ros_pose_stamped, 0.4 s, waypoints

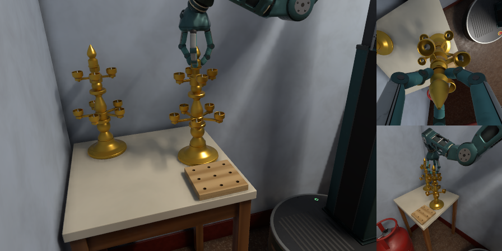R 609 -62 1062, 0 1 -100, -57 82 1, 25, tips 0 -21 152, 18 10 152, -19 11 153. Base. Camera 894 815 1252, -25 -88 -41, -96 29 -3
pose: {position: {x: 0.6093, y: -0.0618, z: 1.0617}, orientation: {x: 0.297, y: -0.955, z: -0.004, w: 0.000}}
gripper: {position: 0.0253}
thumb: {thumb_x: 0.0000, thumb_y: -0.0207, thumb_z: 0.1521}
index: {index_x: 0.0176, index_y: 0.0101, index_z: 0.1520}
middle: {middle_x: -0.0189, middle_y: 0.0109, middle_z: 0.1525}
base: {forward: 0.0000, left: 0.0000, turn_left: 0.000}

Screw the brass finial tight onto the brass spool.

pose: {position: {x: 0.6102, y: -0.0621, z: 1.0606}, orientation: {x: -0.097, y: -0.995, z: 0.000, w: 0.000}}
gripper: {position: 0.0101}
thumb: {thumb_x: 0.0000, thumb_y: -0.0048, thumb_z: 0.1452}
index: {index_x: 0.0005, index_y: 0.0001, index_z: 0.1419}
middle: {middle_x: 0.0023, middle_y: -0.0012, middle_z: 0.1415}
base: {forward: 0.0001, left: 0.0000, turn_left: 0.000}
